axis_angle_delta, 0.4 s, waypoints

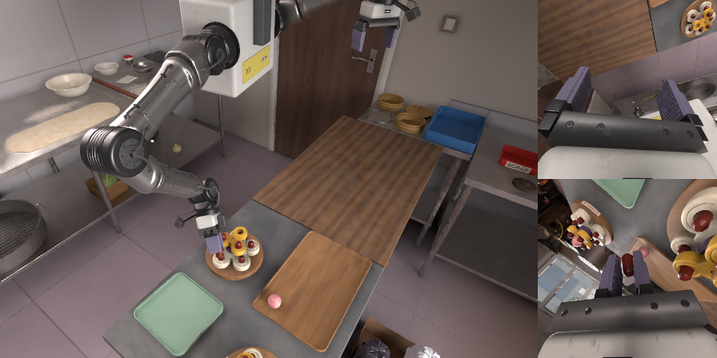R 188 -477 960, 47 -45 -76, -25 75 -61, 19. L 449 -8 1462, 0 -2 -100, -68 -74 2, 94. Base. Camera 563 -977 1740, -30 71 -64, 91 41 3

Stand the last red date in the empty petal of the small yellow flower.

right position: -0.5 10.8 -1.0; rotation: 0.84 -0.26 -0.48 34.0; gripper: 1.6
left position: 0.0 0.0 0.0
base: -0.1 0.0 0.0
